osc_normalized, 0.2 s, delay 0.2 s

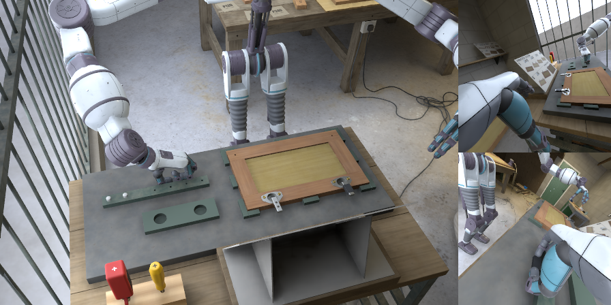R 519 -450 32, 0 9 -100, -2 100 9, 16, tips 24 31 133, 26 81 135, 8 54 90. L 712 318 191, -4 -42 -91, -55 76 -33, 119, tips 21 14 152, 30 -130 154, 6 -130 154. Base. Camera 1407 -522 1078, -67 18 -72, 26 96 0

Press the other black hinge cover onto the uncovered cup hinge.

[0.004, 0.001, 0.013, 0.000, 0.000, 0.000, 0.76, 0.000, 0.000, 0.000, 0.000, 0.000, 0.000, 0.000, 0.000, 0.000, 0.000, 0.000, 0.000, 0.000, 0.000, 0.000, -1.00, 0.000, 0.000, 0.000, 0.000, 0.000, 0.000, 0.000, 0.000, 0.000, 0.000, 0.000, 0.000]
